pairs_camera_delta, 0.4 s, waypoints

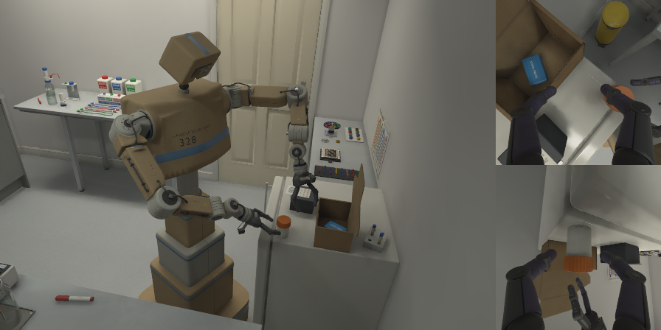R 110 257 1436, 78 38 50, -29 -49 82, 69, tips 0 -43 146, 0 43 147. L 247 172 1432, 18 98 13, -87 22 -44, 70, tips 0 44 146, 0 -43 147. Base. Camera 991, 4 -87 -49

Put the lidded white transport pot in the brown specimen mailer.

R: position x=+0 y=+0 z=+0 grip=-1 thumb thumb_x=+0 thumb_y=+0 thumb_z=+0 index index_x=+0 index_y=+0 index_z=+0 | L: position x=-99 y=+25 z=-1 rotation rx=-0.6 ry=+10.1 rz=+6.1 grip=+1 thumb thumb_x=+0 thumb_y=+1 thumb_z=+0 index index_x=+0 index_y=+0 index_z=+0 | base forward=+0 left=+0 turn_left=+0.0
